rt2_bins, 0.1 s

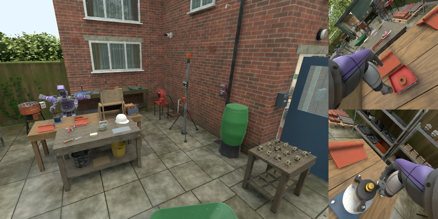R 493 -177 975, 0 -1 -100, 37 -93 0, 25, tips 14 26 124, 24 66 125, 6 67 125, -10 41 60. L 494 231 1003, 3 9 -100, -100 -1 -3, 49, tips 15 -3 124, 15 -90 125, 6 -44 74, -10 -40 66. Base. Camera 4045 544 2097, -85 40 -34, 42 91 1

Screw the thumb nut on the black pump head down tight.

0 128 128 128 128 128 171 180 128 128 128 128 128 128 128 128 128 128 128 129 128 128 128 128 128 128 124 128 128 128 128 128 128 128 128 128 128 128 128 128 128 128
